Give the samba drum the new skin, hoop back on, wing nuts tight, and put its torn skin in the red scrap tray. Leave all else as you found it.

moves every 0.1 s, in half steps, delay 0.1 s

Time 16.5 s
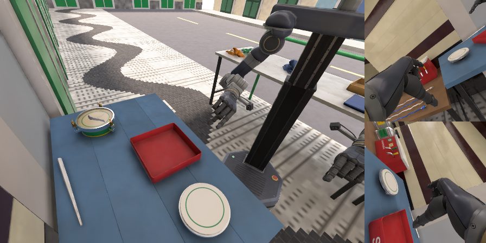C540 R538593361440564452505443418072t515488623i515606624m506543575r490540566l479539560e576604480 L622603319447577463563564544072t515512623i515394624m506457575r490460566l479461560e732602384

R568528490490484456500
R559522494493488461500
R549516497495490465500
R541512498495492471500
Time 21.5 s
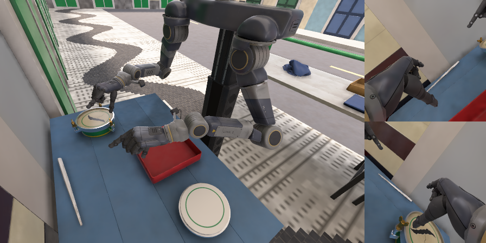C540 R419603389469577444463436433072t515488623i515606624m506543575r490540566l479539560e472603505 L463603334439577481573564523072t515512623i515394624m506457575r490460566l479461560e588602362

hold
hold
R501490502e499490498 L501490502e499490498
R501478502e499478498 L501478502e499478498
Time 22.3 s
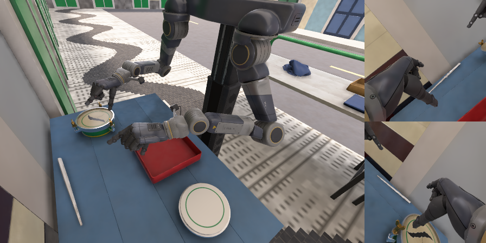C540 R419599389469577444463436433072t515488623i515606624m506543575r490540566l479539560e472599505 L463599335439577481573564523072t515512623i515394624m506457575r490460566l479461560e588598362

R482506517502502486500t500502501i500498501 L482502517509500496500t500498501i500502501
R462512536506504471500t500510501i500490501 L462506536518500491500t500490501i500510501
R442518550509506458500t500512501i500488501 L444510551528498489500t500488501i500512501
R432522558509506449500t500513501i500488501 L437514558532498487500t500487501i500512501e414522501
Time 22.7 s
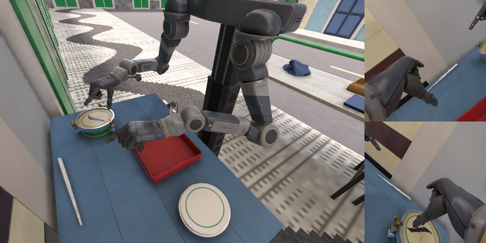C540 R415600393477581446455442432068t515490624i516602625m506543575r490540566l479539560e466595508 L459600338441580487575560527068t515510624i515398625m506457575r490460566l479461560e582601363

R428524563509508445500i500488500 L433516565533498486500i500512500e420504471
R428524563511508444500i500487500e436426524 L432516563535498486500i500513500e419490454
R431522559512508446500t500503498i500489500 L434514562535498486500t500497498i500511500e416482453
R433520556509508449500t500508499i500488500 L432514563535500486500t500492499i500512500e416476458
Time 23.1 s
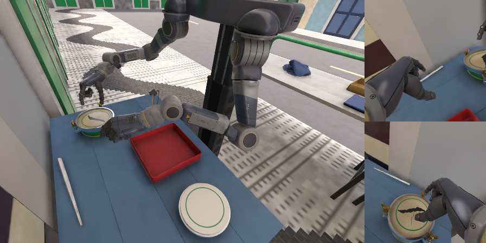C540 R400607406509588453433470432045t515504625i516584625m506543575r490540566l479539560e450578517 L445604352451587507580542542045t515496625i516416625m506457575r490460566l479461560e564603359

R445516548506506457500t500510500i500488500 L431514565535500486500t500490500i500512500e415472465
R462512536505504469500t500511500i500495500 L431514565535498486500t500489500i500505500e417472475
R483506519505502482500t500511500i500495500 L434516562534498488500t500489500i500505500e420472485
Rt500510500 L439514558532498489500t500490500
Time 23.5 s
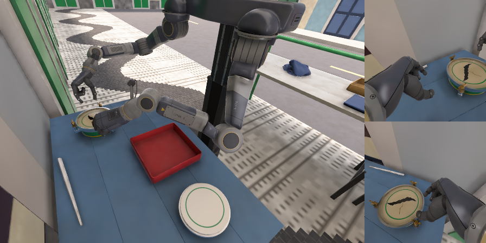C540 R388610417535583457425497434029t515513625i516571626m506543575r490540566l479539560e443572515 L430608367461587531584519551029t515487625i516429626m506457575r490460566l479461560e545597351

R504498500t500499500i500498500 L450512548528498489500t500501500i500502500
Rt500499500i500497500m500500499r500501499l500500499 L462508538521500492500t500501500i500503500m500500499r500500499l500500499
Rt500503500i499499500m500500499r500501500 L481504520512500497500t500497500i499501500m500499500r500499500l500499500
Rm500501500l500499500 Ll500500501
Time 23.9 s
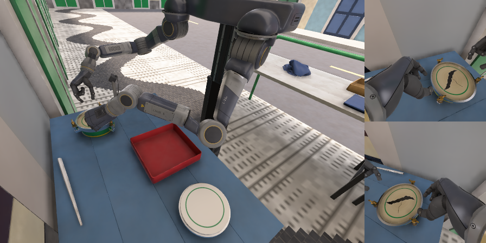C540 R388611418537583458425500434023t515518625i516569626m506543574r490540566l479540560e442571514 L418611378468582548584501554023t515482625i516431626m506457574r490460566l479461559e531592351

Rt500506500m500500501 Lt500494500r500500501l500500501
Rt500501499i500498499m500501500 Lt500499499i500502499m500500499r500501500l500500499
Rt500502500i500499500m500500501 Lt500498500i500500499m500501500l500500499
hold
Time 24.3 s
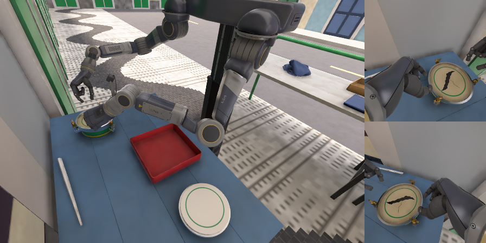C540 R388611418537583458425500434017t515524624i515568625m506544574r490541566l479539560e442571514 L417611379468581549584500555017t515476624i515433625m506456574r490460566l478461559e530591351

Ri500501500 L503498501i500499500
R504498498 Lr500499500
hold
Rm500500499
hold
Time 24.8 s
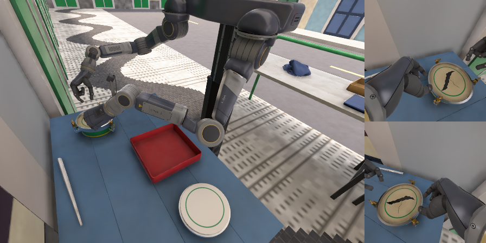C540 R388611418537583458425500434016t515525625i515568625m506544575r490541566l479539560e442571514 L417611379468581549584500555016t515475625i515432625m506457574r490460566l478461559e530592351

hold
R498514501 L500516500
R494532501500498500500 L498534501500498500500
R496544500 L498546501
R500548500 L501550502
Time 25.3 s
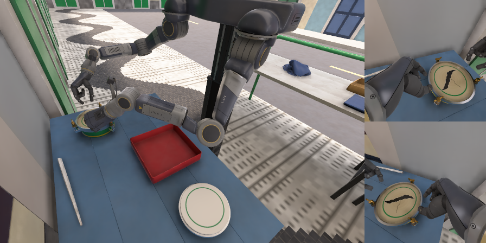C540 R387614418537583458425500434016t515525625i515568625m506544574r490541566l479539560e442573513 L417614379468581549584500555016t515475625i515432625m506457574r490459566l478461559e531592352

R502550499 L503550501e508508507
R504548498 L504546500e507506506
R504542500 L504544498e505506506
R504536500 L502536499
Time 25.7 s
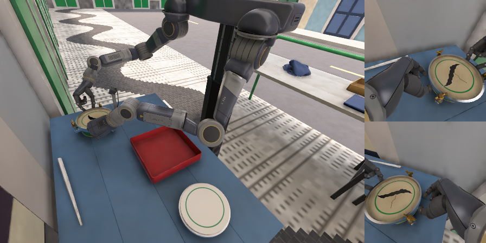C540 R387625418538583458425500434016t515525625i515568625m506544574r490541566l479539560e444578510 L416625379468581549583500555016t515475625i515432625m506457574r490459566l478461559e532595355

R508520494 L499520507500498500500
R512504488498502501500 L495506513
R513498490500504500500 L495498513500496500500
R512496492500504500500 L495496509498496501500
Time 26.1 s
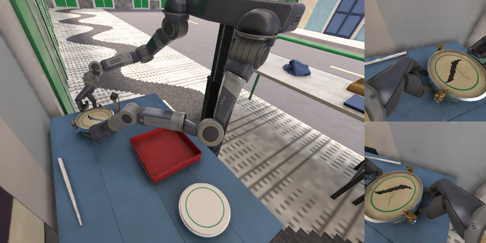C540 R388631416537583458425500434016t515525625i515568625m506544574r490541566l479539560e445581508 L415631381468581549583499556016t515475625i515432625m506457574r490459566l478461559e532596356

Re497494504
R505498496
hold
hold
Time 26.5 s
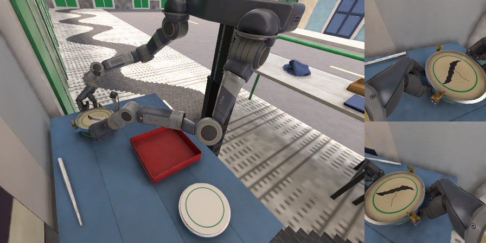C540 R389630415536583457424500435016t514525625i515568625m506544574r490541566l479539560e445580509 L414631382467581548582500557016t514475625i515432625m506457574r490459566l478461559e531596357

Li499500501
R504492500 L504492503
R504478500i499500500 L504480503
R504464500t502500499 L503464501t502500500
R504452500t503500499 L503450501t503500500m500499500
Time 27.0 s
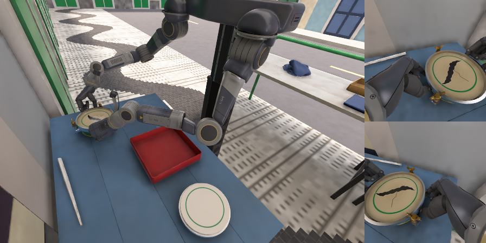C540 R389629415537583457424500435016t513525625i515568625m506544574r490541566l479539560e445580509 L415629382467581548582500557016t513475625i514431626m506457574r490459566l478461559e531596357

R504442498 L504442500
R507434497t504500500e484468514 L506432499t504500500i501501500
R523438493t502500501i500499500 L522436494
R556460483i501499500m500500499r500500499l500501499 L556456483i501501499e538510487
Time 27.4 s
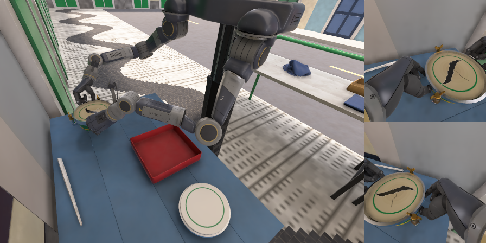C540 R389618415536583457424500435016t514525624i515568625m506544574r490541566l479539560e443575512 L415618382467581548582500557017t514475624i515431626m506456574r490459566l478461559e530594355

R587480473 L586478475t503499499e570526498
R605490469t502501500 L601492470e586536515
R608494467i500499500m500500499r500500499 L607496469e592538532
R606498468 L607498469502500499500t502499500e589538549
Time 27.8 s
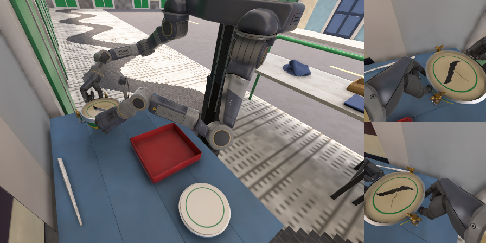C540 R405612410536583457424500435016t513524624i515568625m506544573r490541565l478540559e446574517 L431613377466581547582500558016t515475624i515432625m506456574r490459566l478461559e543599355

R604498467 L605498469t501499500m500500499r500500499e582534565
R602498468 L603498469l501500499
R595498471 L595496473
R578498477 L579496480m500500499
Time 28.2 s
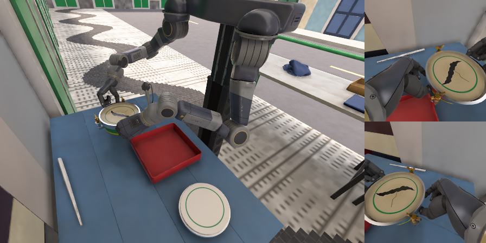C540 R427612403536583457424500435016t513525624i515568625m506544572r490541565l478540559e451579517 L453613369466581548581500558016t514475624i515432625m506456574r490459565l479461559e562607371

R554498483 L556498487
R527498492499500498500 L529498495
hold
hold
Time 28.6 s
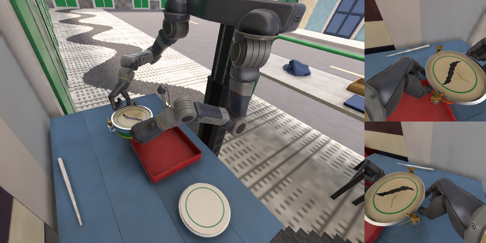C540 R439612399536583457424500436016t513525624i515568625m506544572r490541565l478540559e455584515 L465612366466581548581500558016t513475624i515432625m506456573r490460565l479461558e564610388

hold
L504498503
hold
R503498501 B499499500
B498498499
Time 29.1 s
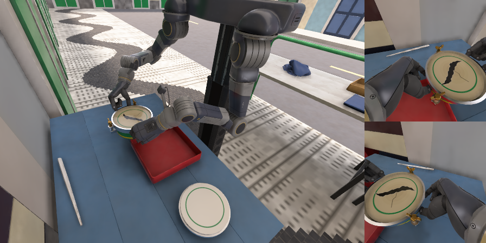C540 R439612399537582457424500436016t513525624i515568625m506544572r490541565l478540559e455584515 L465612366466581548582500558016t513475624i515432625m506456573r490460565l479461558e564610388

B497496498
B496495498
B495494498
B494494498
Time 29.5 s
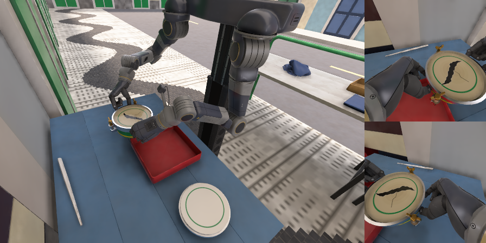C540 R439612401536582457423500436016t513525624i515568625m506544572r490541565l478540559e456584517 L465612368467581548582500557016t513475624i515432625m506456573r490460565l479461558e564610389

B494493498
B494493497
B494492497
B494492497
